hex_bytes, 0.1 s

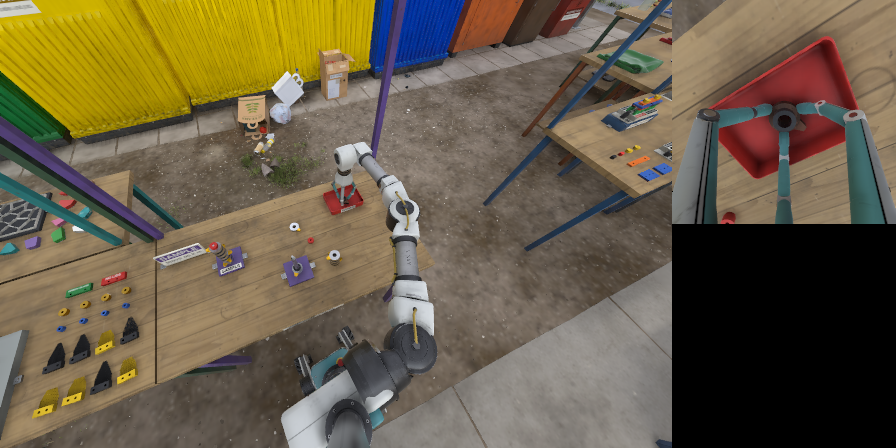R 34 936 711, 0 100 0, 80 0 -60, 37, tips 0 -24 199, 22 13 200, -22 13 199. Camera 953, 0 86 51, 100 0 0

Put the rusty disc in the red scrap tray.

8018017E67FF7FE818C758008008008008008007F38087FD
